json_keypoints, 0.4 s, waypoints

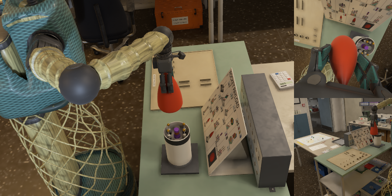R 547 -308 361, 0 0 -100, -21 -98 0, 77. Base. Camera 419 -1478 1349, 2 74 -67, 98 -14 -13
{"arm": {"points": [546.9, -308.2, 480.6, 557.2, -260.5, 360.8, 536.9, -355.2, 360.5]}, "base": [0.0, 0.0, 0.000]}

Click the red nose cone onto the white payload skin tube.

{"arm": {"points": [546.9, -400.3, 511.0, 555.7, -358.1, 390.8, 537.4, -443.2, 391.1]}, "base": [0.0, 0.3, 0.000]}
